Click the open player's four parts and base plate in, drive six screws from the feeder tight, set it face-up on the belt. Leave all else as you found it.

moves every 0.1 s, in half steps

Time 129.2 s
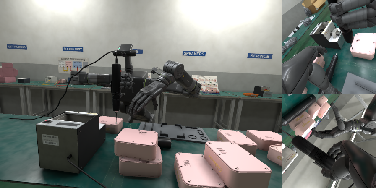C509 R471515404460498409591503460040t515520624i521575625m504575626r487575622l472570609e394514480 L503539392484598507579508561096t515522618i521385619m504384620r487384617l471387596e578522457

R500496503
R500498503
R500500503
R499500501
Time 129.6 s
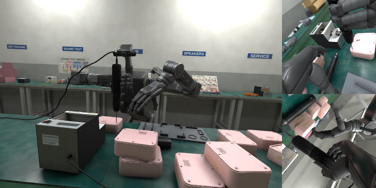C509 R471515404460498409591503460040t515520624i521575625m504575625r488575622l472570609e394515480 L503539393484598507579508561096t515522618i521385619m504384620r487384617l471387596e578522457

hold
hold
hold
R499492504
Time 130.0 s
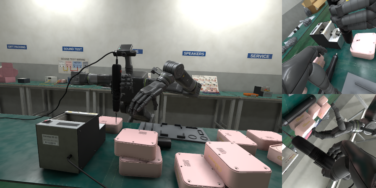C509 R471516404460498409591503460040t515520624i521575625m504575625r488575622l472570609e394515479 L503539393484598507579508561096t515522618i521385619m504384620r487384617l471387596e578522457

R499486504
R499484504
R499486501
hold
